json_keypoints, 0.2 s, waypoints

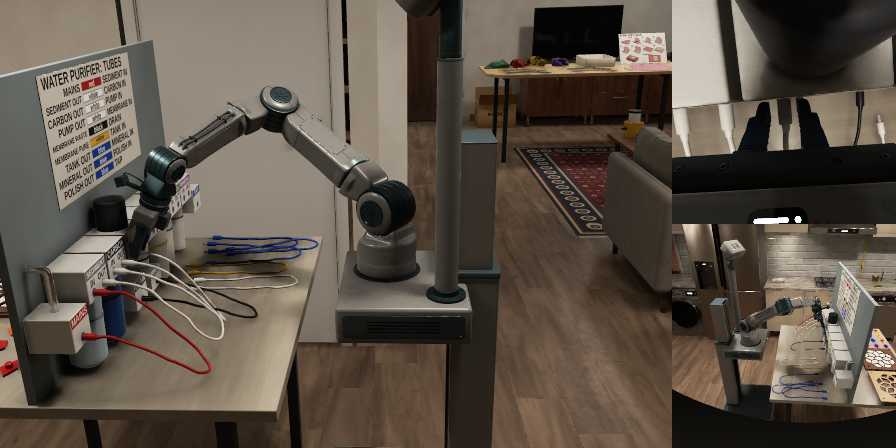R 637 130 197, 42 0 -91, 0 -100 0, 28. Base. Camera 22 1564 768, 10 -94 -33, -100 -9 -4
{"arm": {"points": [586.7, 130.5, 306.6, 636.8, 154.1, 197.5, 636.6, 106.6, 197.5]}, "base": [0.0, 0.0, 0.000]}

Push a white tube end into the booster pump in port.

{"arm": {"points": [586.1, 130.6, 306.9, 636.0, 154.5, 197.8, 635.8, 106.2, 197.8]}}
